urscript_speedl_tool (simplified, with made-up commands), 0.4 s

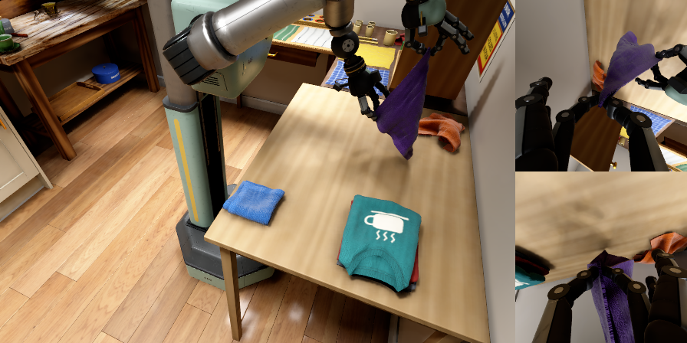R 367 549 824, 52 82 -24, 54 -10 83, 1, tips 0 -12 146, 23 79 144, 0 7 148, -23 78 145. L 438 336 792, 49 86 9, -81 42 41, 0, tips 0 8 145, 23 -78 145, 0 -7 148, -23 -86 142. Base. Camera 1508, 0 70 72, 100 -1 0

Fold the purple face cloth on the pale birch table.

right: speedl(in_tool([-0.003, -0.028, -0.011, -0.04, 0.03, -0.17]), a=5)
right: rq_move(255)
right: set_thumb([0.000, 0.000, 0.000])
right: set_index([0.000, 0.000, 0.000])
right: set_middle([0.000, 0.000, 0.000])
right: set_ring([0.000, 0.000, 0.000])
left: speedl(in_tool([-0.011, 0.009, -0.006, -0.03, 0.09, 0.01]), a=5)
left: rq_move(255)
left: set_thumb([0.000, 0.000, 0.000])
left: set_index([0.000, 0.000, 0.000])
left: set_middle([0.000, 0.000, 0.000])
left: set_ring([0.000, 0.000, 0.000])
set_base([0.000, 0.000, 0.000])
